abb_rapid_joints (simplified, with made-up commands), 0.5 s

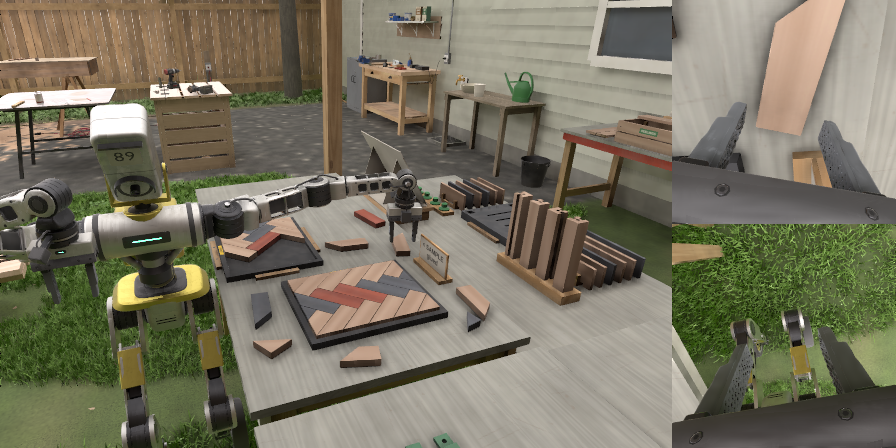R joints 123 35 -87 97 -59 107 -112, 381 -130 238, -1 0 -100, 0 -100 0, 59. L joints 71 105 -69 32 -90 95 91, 62 794 58, 0 0 -100, 29 96 0, 65. Torso joints 279. Base. Camera 1319 95 749, -86 31 -41, 34 94 -1
T_ROB_R: MoveAbsJ [122.5,35.0,-86.7,97.4,-59.2,107.2,-112.1], v10, fine, tool0;
T_ROB_R: g_MoveTo 59.5;
T_ROB_L: MoveAbsJ [71.4,105.3,-69.4,32.1,-89.8,95.4,90.5], v10, fine, tool0;
T_ROB_L: g_MoveTo 65.2;
Set_torso [279.4];
Set_base [0.0,0.0,0.0];

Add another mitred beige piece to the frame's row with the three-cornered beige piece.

T_ROB_L: MoveAbsJ [76.4,106.1,-80.9,35.3,-84.7,90.7,92.5], v100, fine, tool0;
Set_base [0.1,0.0,0.0];
